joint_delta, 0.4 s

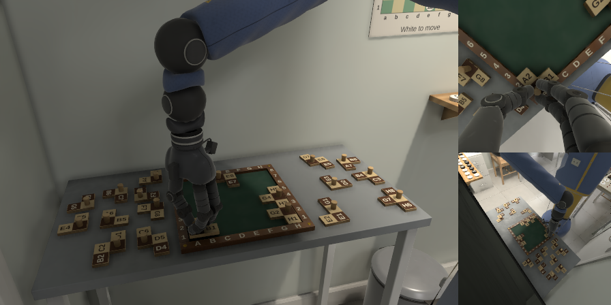R joints 101 17 -110 112 -71 4 -16, 644 38 52, 0 1 -100, -94 -33 -1, 1, tips 0 -12 177, 15 12 179, -15 11 179. Torso joints 627. Camera 96 300 514, 75 -49 -45, -56 -83 -2

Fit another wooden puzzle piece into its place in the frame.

R500502498498502500483499t500503499i500498500m500498500
